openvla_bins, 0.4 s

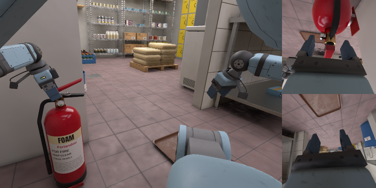R 340 -4 706, -20 68 71, -93 9 -35, 58. L -360 -3 656, 25 83 50, -51 -33 80, 76. Camera 719, 4 -93 -35

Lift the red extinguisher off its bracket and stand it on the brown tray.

128 128 128 128 128 128 157 135 149 141 128 128 128 206
